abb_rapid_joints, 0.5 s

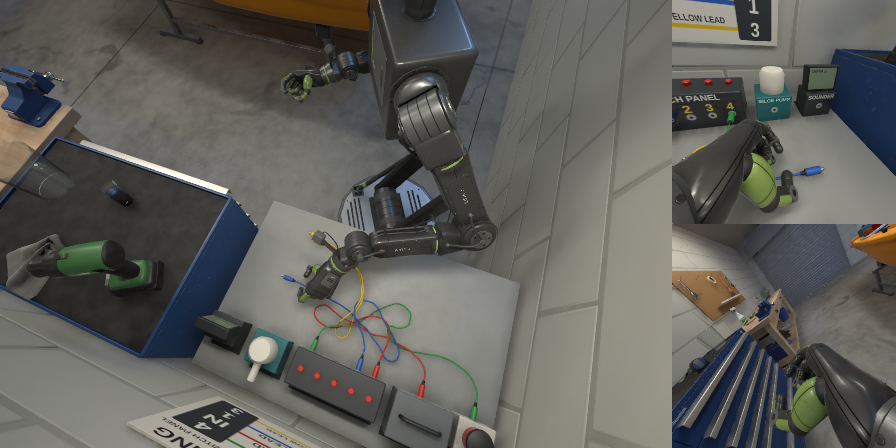R joints -40 12 0 136 -2 -20 91, 357 -189 143, 70 65 -29, 68 -73 -2, 15, tips 17 25 107, 17 68 107, 6 44 74, -10 40 66, -21 39 59. L joints -31 30 17 121 5 -47 91, 377 422 52, 59 -26 -77, -43 -90 -2, 15, tips 17 -26 107, 17 -68 108, 6 -44 74, -10 -40 66, -21 -39 59. Torso joints 474. Base. Camera 240 635 954, 2 -39 -92, -99 13 -7
T_ROB_R: MoveAbsJ [-39.8,11.7,-0.2,135.8,-1.5,-20.2,91.3], vmax, fine, tool0;
T_ROB_R: g_MoveTo 15.2;
T_ROB_R: Set_thumb [17.1,25.4,106.5];
T_ROB_R: Set_index [17.2,67.8,107.4];
T_ROB_R: Set_middle [6.5,43.5,74.0];
T_ROB_R: Set_ring [-10.3,40.3,66.2];
T_ROB_R: Set_little [-21.2,39.3,59.2];
T_ROB_L: MoveAbsJ [-31.3,29.7,17.3,120.7,4.9,-47.1,90.7], vmax, fine, tool0;
T_ROB_L: g_MoveTo 15.3;
T_ROB_L: Set_thumb [16.9,-25.6,106.5];
T_ROB_L: Set_index [17.1,-68.2,107.6];
T_ROB_L: Set_middle [6.4,-43.7,74.2];
T_ROB_L: Set_ring [-9.6,-39.8,66.2];
T_ROB_L: Set_little [-21.0,-39.5,59.5];
Set_torso [474.1];
Set_base [0.0,0.0,0.0];

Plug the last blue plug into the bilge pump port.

T_ROB_R: MoveAbsJ [-39.8,11.6,-0.2,135.7,-1.5,-20.0,91.3], vmax, fine, tool0;
T_ROB_R: g_MoveTo 15.7;
T_ROB_R: Set_thumb [17.1,25.1,106.8];
T_ROB_R: Set_index [17.2,67.7,107.4];
T_ROB_R: Set_ring [-10.3,40.4,66.2];
T_ROB_R: Set_little [-21.7,39.5,58.8];
T_ROB_L: MoveAbsJ [-31.3,33.2,15.9,119.2,9.2,-44.8,89.4], vmax, fine, tool0;
T_ROB_L: g_MoveTo 15.4;
T_ROB_L: Set_thumb [16.5,-24.9,106.3];
T_ROB_L: Set_index [16.8,-68.1,107.6];
T_ROB_L: Set_middle [6.4,-43.6,73.5];
T_ROB_L: Set_little [-21.6,-39.5,59.6];
